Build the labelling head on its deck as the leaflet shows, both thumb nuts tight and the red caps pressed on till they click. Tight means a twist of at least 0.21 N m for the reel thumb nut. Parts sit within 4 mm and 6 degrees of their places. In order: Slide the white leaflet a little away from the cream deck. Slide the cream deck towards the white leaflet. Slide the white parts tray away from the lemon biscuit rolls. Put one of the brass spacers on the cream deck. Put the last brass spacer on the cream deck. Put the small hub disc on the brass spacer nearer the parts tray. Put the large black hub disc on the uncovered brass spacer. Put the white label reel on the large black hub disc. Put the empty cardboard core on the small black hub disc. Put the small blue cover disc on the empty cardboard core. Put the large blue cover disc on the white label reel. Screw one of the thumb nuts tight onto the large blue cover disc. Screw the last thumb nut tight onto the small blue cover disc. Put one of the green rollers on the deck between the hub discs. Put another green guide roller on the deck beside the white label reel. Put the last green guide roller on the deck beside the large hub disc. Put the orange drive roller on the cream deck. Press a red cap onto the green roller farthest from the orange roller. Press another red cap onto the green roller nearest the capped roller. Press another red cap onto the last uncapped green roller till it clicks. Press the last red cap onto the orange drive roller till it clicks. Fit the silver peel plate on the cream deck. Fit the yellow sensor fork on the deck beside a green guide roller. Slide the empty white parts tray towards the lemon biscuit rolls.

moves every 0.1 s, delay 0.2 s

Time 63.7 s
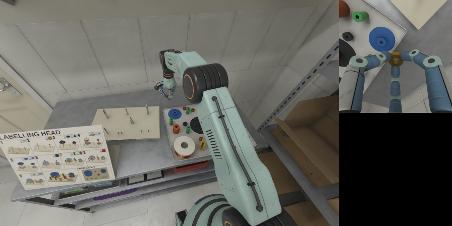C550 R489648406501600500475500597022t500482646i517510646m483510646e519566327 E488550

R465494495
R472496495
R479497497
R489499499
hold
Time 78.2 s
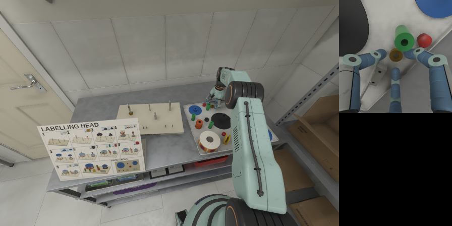C550 R577681418500600500474500597039t500473646i524514646m476514646e564587339 E488550

hold
Ri500500501m500500501
Rt500499501
Rt500504501i497498501m503498501
R500502500i496498500m504498500
Rt500506500i495497500m505497500
Rt500506500i495497500m505497500
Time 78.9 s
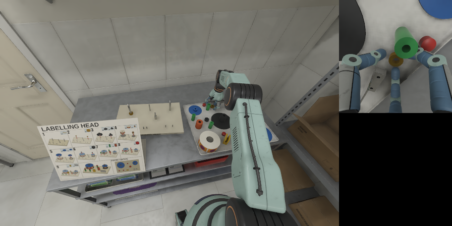C550 R577682419500600500474500597036t500474647i523513647m477513647e564588339 E488550

Rt500506500i496497500m504497500
Rt500506500i495497500m505497500
Rt500502499i498499499m502499499
Rt500504497i494497497m506497497
Rt500508496i490495495m510495495
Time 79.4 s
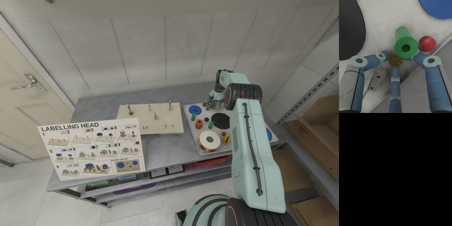C550 R577682419500600500474500597024t500481648i518510647m482510647e564588339 E488550

Rt500509496i488494494m512494494
hold
hold
R500488500i489494495
R499473500
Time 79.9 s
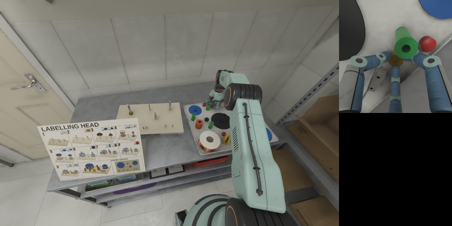C550 R577683419500600500474500597022t500482646i517510646m483510646e564588339 E488550

R495458499
R488454497500498500500
R470461495500489500500
R452474492499479500500
R443483491499476500500
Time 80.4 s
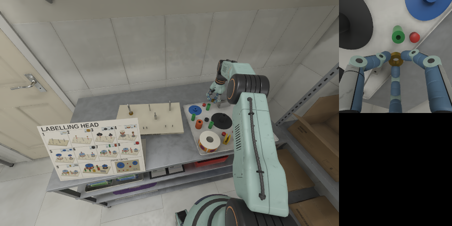C550 R570663417500600501467499594022t500482646i517510646m483510646e560573335 E488550

R441487490500477500500
R441488490500477500500
R441488490499477500500
R441489490499477500500
R440488491500477501500
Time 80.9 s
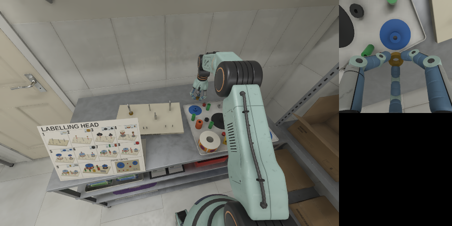C550 R538655412500600500429500571022t500482646i517510646m483510646e544562330 E488550

R444489491500479501500
R448489491499480500500
R455491492499482500500
R462493494500485501500
R471495496500489501500m510493495
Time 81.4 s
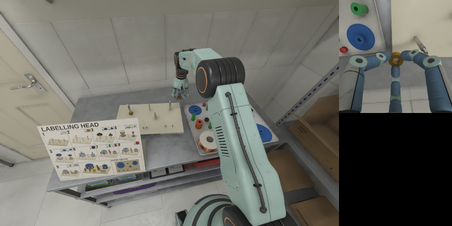C550 R509649406501600500407501538022t500482646i517510646m483510646e530559327 E488550

R479496496500492500500
R488498498
hold
hold
hold
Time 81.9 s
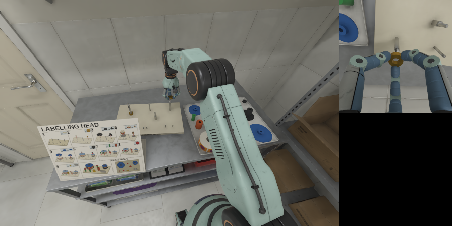C550 R499648405500600500403500526022t500482646i517510646m483509646e525559326 E488550

R499507500
R498514499
R499516499
R500514500
R500515500
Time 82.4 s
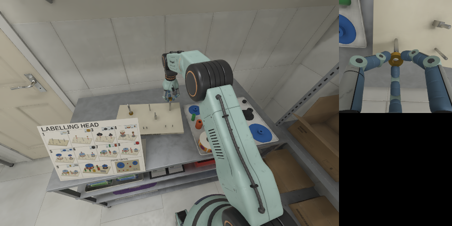C550 R499652404500600500403500526022t500482646i517510646m483509646e525561326 E488550

R500514500
R500508500
R500502500500499500500
hold
hold
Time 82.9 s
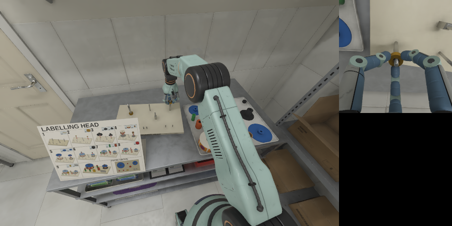C550 R498658404500600500403500526022t500482646i517510646m483509646e524563328 E488550

R500510500
R500520500
R500526500
R500527500
R500527499
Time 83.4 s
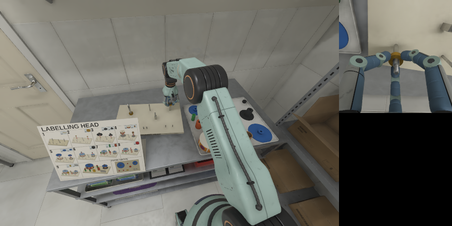C550 R498665404500600500403500525022t500482646i517510646m483509646e524567329 E488550

R500523500
R500518500
R500513500t500506497i492496496m509496496
R500508500t500502499i497498499m503499499
Rt500499500i501501500m499500500
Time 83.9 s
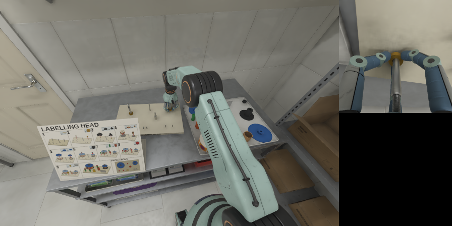C550 R498676404500600500403500525022t500482646i517510646m483510646e523573331 E488550

Rt500497500i502502500m497501500
Rt500495500i504503500m495502500
Rt500492500i506504500m493504500
Ri507504500
Rt500497500i506504500m495504500
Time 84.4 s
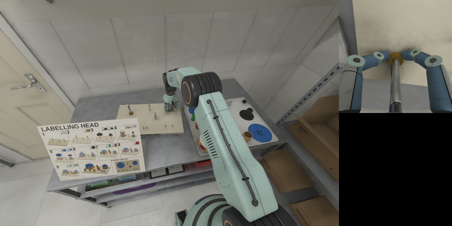C550 R498677404500600500403500525032t500476646i521512646m479512646e523573332 E488550

Rt500499500i503501500
hold
Rt500503499i496497499m504497499
Rt500507498i491495497m509494497
Rt500508497i489494496m512493496
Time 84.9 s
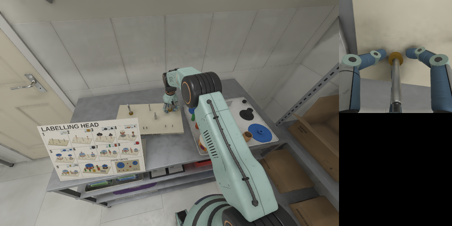C550 R498677404500600500403500525041t500473646i525514646m474515646e523573332 E488550

R502498500
R509491499t500499500i499499500m502499500
R520484499t500492502i506503502m494503502
R536485498t500488503i511506503m489506503
R550489498t500490502i510506503m489506503
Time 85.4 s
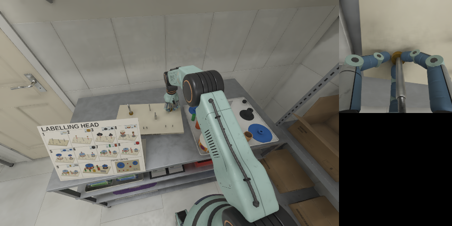C550 R503673404500600500403500525026t500477644i518510644m483510644e526569331 E488550

R557492498
R560494497
R561494496
R562494497
R562495497
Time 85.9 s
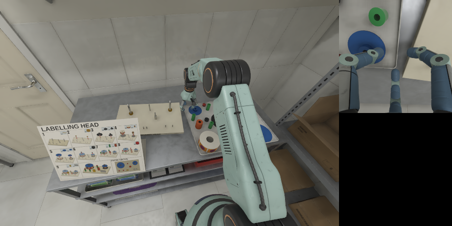C550 R533669403500600500403500525049t500467646i528516647m472516647e541560329 E488550

R562494497
R561494497
R562495497
R561495497
R562495497
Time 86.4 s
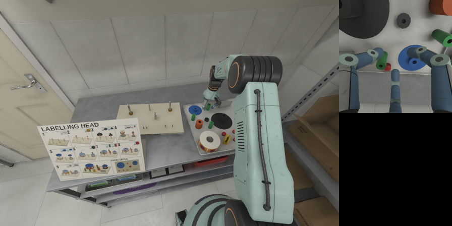C550 R567666402500600500403500525049t500467646i528516647m472516647e558558328 E488550

R562494497
R562494497
R562494497
R561495497
R558495497
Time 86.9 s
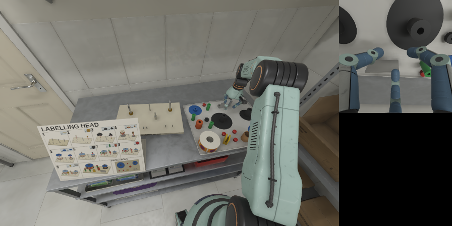C550 R601663401500600500403500525049t500467646i528516647m472516647e575562327 E488550

R554497497
R547500498
R538503499
R527508499
R516511499
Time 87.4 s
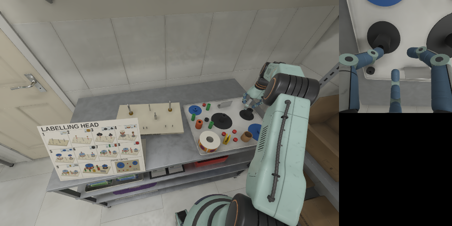C550 R628662400500600500403500525049t500467646i528516647m472516647e589574326 E488550

R507508500
R502503500
hold
hold
R501512500
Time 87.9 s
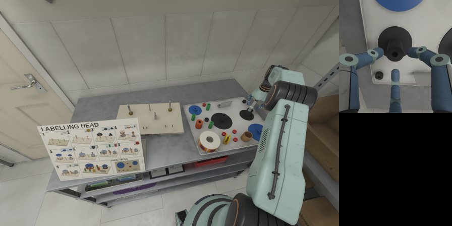C550 R633665400500600500403500525049t500467646i528516647m472516647e592578327 E488550

R502522501
R502524501
R501519501
R500511500
hold
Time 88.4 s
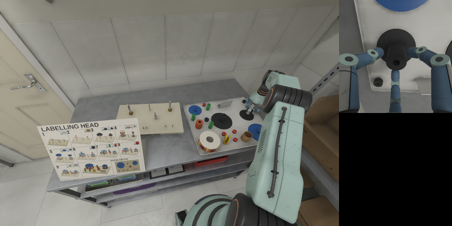C550 R634674400500600500403500525049t500467646i528516647m472516647e593584328 E488550

hold
Rt500505500i495498500m505498500
hold
Rt500505500i495497500m505497500
Rt500505500i496497500m505497500
Rt500505500i496497500m504497500
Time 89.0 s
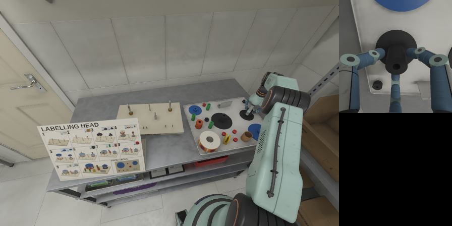C550 R634675400500600500403500525041t500472646i524514647m476514647e593584328 E488550

Rt500505500i498499500m502499500
Rt500502500i500500499m500500499
Rt500503498i493497497m507496497
Rt500507497i488493495m513493495
Rt500510496i484491493m516491493
Rt500510496
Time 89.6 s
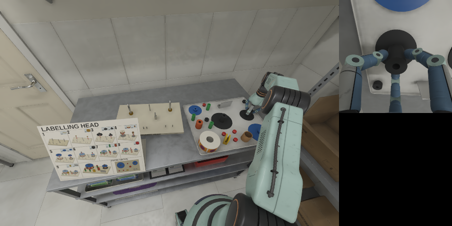C550 R634675400500600500403500525033t500476646i522512646m479512646e593584328 E488550

hold
hold
R499486500
R497471500
R489460500
R477456500
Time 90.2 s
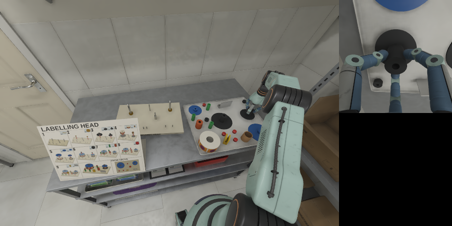C550 R633669400500600500403500525032t500477646i521512646m479512646e592580327 E488550

R462462502
R449472503
R441482503
R439488503
R439491503
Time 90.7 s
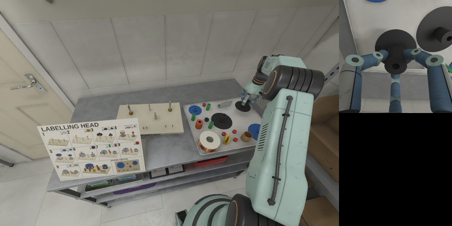C550 R611652401501600500403500525032t500477646i521512646m479512646e579560324 E488550

R440491503
R438491503
R438491503
R439491503
R439490503
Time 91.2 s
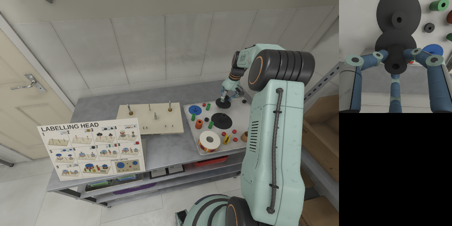C550 R577647402501600500403501525032t500477646i521512646m479512646e562550323 E488550

R439491503
R439491503
R438491503
R439490503t500510496i486493494
R439491503
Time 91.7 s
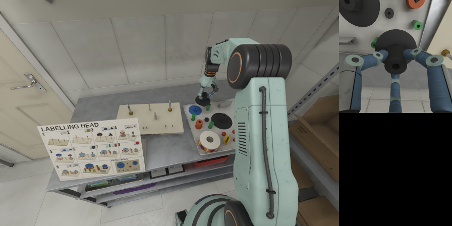C550 R544642403501600500403501525032t500477646i521512646m479512646e546548322 E488550

R440492503
R442492503
R446493503
R453497502
R461501502
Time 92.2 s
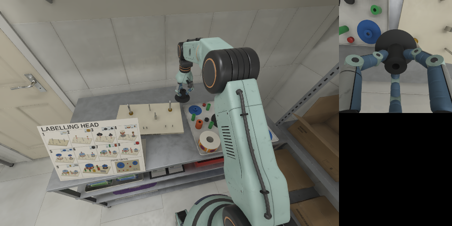C550 R512637404501600500403501525032t500477646i521512646m479512646e532552323 E488550

R474506501
R484510501
R493507501
R498502500
hold
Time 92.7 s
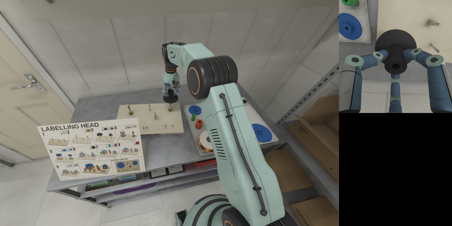C550 R498640404500600500403500525032t500477646i521512646m479512646e525557324 E488550

hold
R500507501
R500514501
R500516500
R500514500
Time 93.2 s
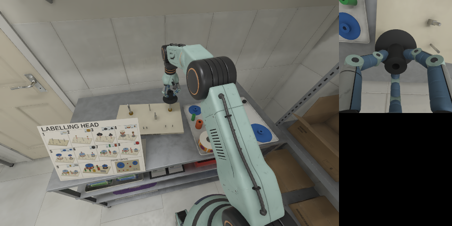C550 R498643405500600500403500525032t500477646i521512646m479512646e525558325 E488550

R500514500
R500513500
R500508500
hold
hold
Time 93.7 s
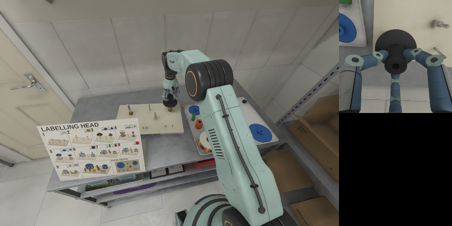C550 R498650405500600500403500525032t500477646i521512646m479512646e525561326 E488550

hold
R500512500
R500525500
R500531500
R500529500
R500525499
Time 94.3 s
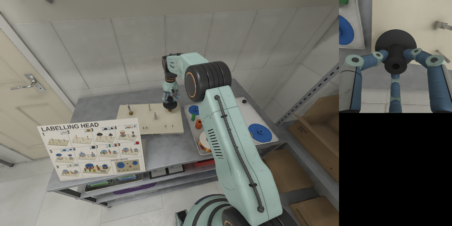C550 R498657404500600500403500525032t500477646i521512646m479512646e524564328 E488550

R500518500t500508497i489495496m511494496
R500509500t500503499i496498499m504498499
R500503500t500499500i501500500m499501500
Rt500497500i503501500m497502500
Rt500495500i504502500m496502500
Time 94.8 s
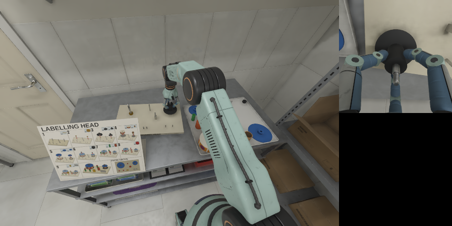C550 R498667404500600500403500525033t500476646i522512647m479512647e524568330 E488550

Rt500493500i505504500m494503500
Rt500495500i503503500m496502500
hold
hold
hold
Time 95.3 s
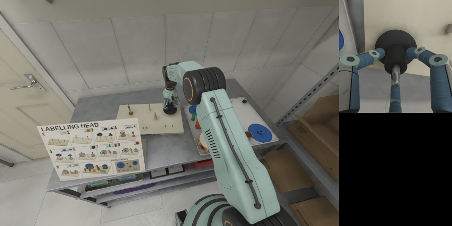C550 R498667404500600500403500525047t500469646i527516647m473515647e524568330 E488550

R500487500
R502474500500501500500t500499500i501501500m499501500
R511468498500503500500
R524470494500505500500
R539483491500508500500
R550499489499510500500
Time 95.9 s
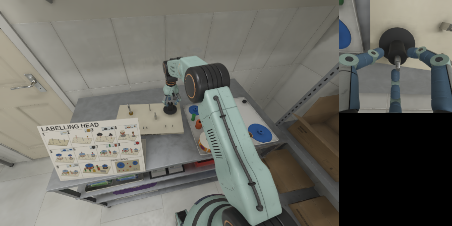C550 R502657404500600500404500528049t500468646i528516647m472516647e527559326 E488550

R556507489499511500500
R556508488500511500500
R555508487500511500500
R556508488500512499500
R556508488499512499500
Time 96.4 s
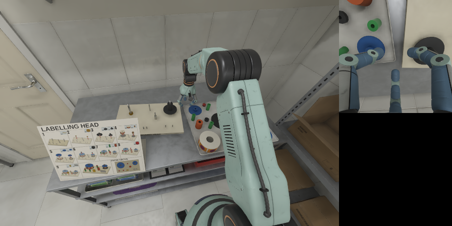C550 R530657398499600500411499546049t500468646i528517647m472516647e541550323 E488550

R556508488499511500500
R555508488500511500500
R555508488500511499500
R551507489500511499500
R546507490500510499500
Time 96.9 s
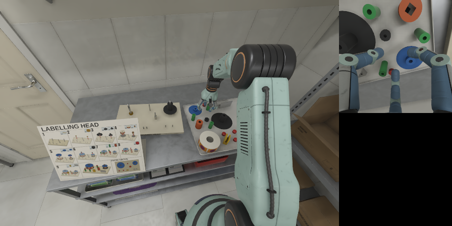C550 R560661392499600500423499564049t500468646i528517647m472516647e556548321 E488550

R540506491500508500500
R534505492500506500500
R526504494500505499500
R519503496500504499500
R510501498
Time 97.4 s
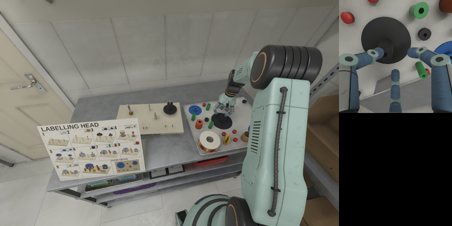C550 R584665387499600500435500576049t500468646i528517647m472516647e566549320 E488550

R503500500500501500500
hold
R500500500
R500502500
R499511500
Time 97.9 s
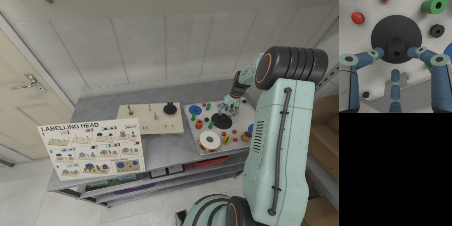C550 R587665387500600500437500578049t500468646i528517647m472516647e568549320 E488550

R499521500
R499524500
R499519499
R499510499
R499503500
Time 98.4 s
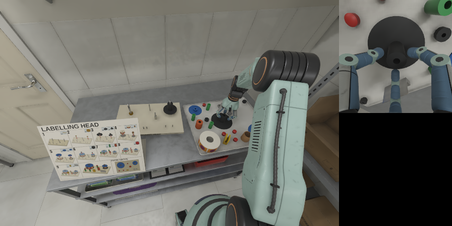C550 R586673386500600500437500578049t500468646i528517647m472516647e568554323 E488550

hold
R500500500t500504500i496497500m505497500
hold
Rt500504500i496497500m505497500
Rt500504501i495497500m505497500
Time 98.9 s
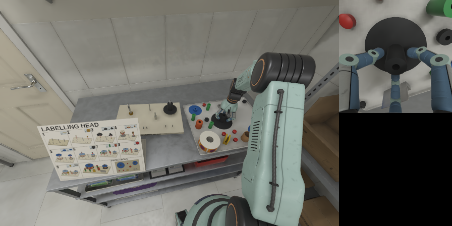C550 R586675386500600500437500578043t500471646i526515647m475514647e568554324 E488550

Rt500504501i495497500m505497500
Rt500505500i495497500m501500500
Rt500506500i500500499
Rt500504499i495498498m506497498
Rt500506497i490495496m512493495
Rt500507496i487493495m514492494
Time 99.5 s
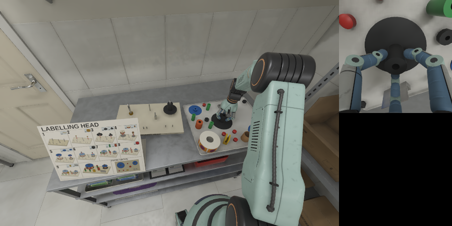C550 R586675386500600500437500578035t500476647i523513647m477513647e568554324 E488550

Ri488493495m512493495
Rt500508497
Ri488494495
Rm512493495
Ri487494495m513493495
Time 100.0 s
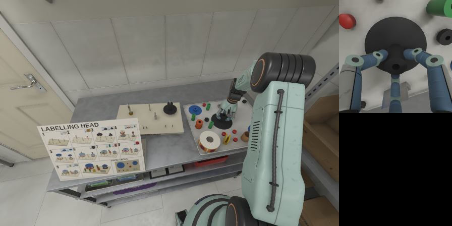C550 R586675386500600500437500578033t500476646i522512647m479512647e568554324 E488550

R500497500t500509497
R500486500m513493494
R499472500t500509496i486493494
R495458500m514493494
R486452502499501500500t500511496i485493493m515492493
R467461505499503500500i484493493
